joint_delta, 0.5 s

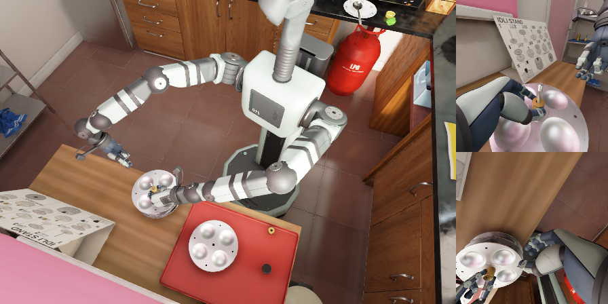R joints 112 24 15 40 31 -88 52, 584 -307 141, -5 88 -47, -23 -46 -86, 20, tips 13 23 105, 20 56 105, 5 56 105, -8 33 55. L joints 102 2 52 72 1 0 0, 586 -169 108, -18 -74 -64, -97 22 1, 11, tips 13 -23 105, 12 -55 106, 5 -38 53, -8 -36 47. Torso joints 675. Base. Camera 707 274 1049, -39 -30 -87, -62 78 0

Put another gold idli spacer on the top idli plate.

R501500500501500500500500t500500500i500500500m500500500r500500500 L507515497510496494498509t500508500i500493500m500501502r500501502 B500500500
